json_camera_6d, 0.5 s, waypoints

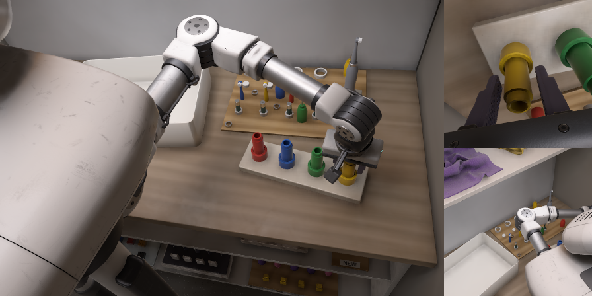R 294 41 836, 25 42 87, -90 -24 37, 41. Base. Camera 800, -16 -60 -78
{"arm": {"position": [0.294, 0.041, 0.836], "rotation": [-0.362, 0.878, -0.314, -0.898, -0.238, 0.370], "gripper": 0.041}, "base": [0.000, 0.000, 0.000]}

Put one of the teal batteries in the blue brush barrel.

{"arm": {"position": [0.285, 0.000, 0.802], "rotation": [-0.325, 0.881, -0.343, -0.914, -0.199, 0.354], "gripper": 0.041}, "base": [0.000, 0.000, 0.000]}
